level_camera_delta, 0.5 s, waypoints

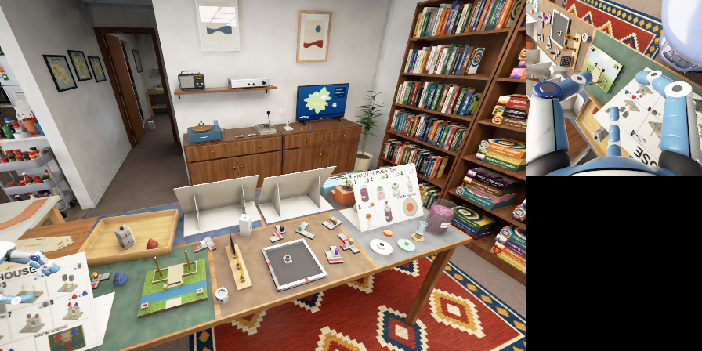R -581 490 376, 61 78 12, -77 62 -17, 71, tips 0 -44 147, 37 21 147, -38 22 146. Base. Camera 801, -1 47 88, 100 2 0

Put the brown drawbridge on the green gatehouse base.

R490498492501500499501t500500500i501500500m500500500 B493585500
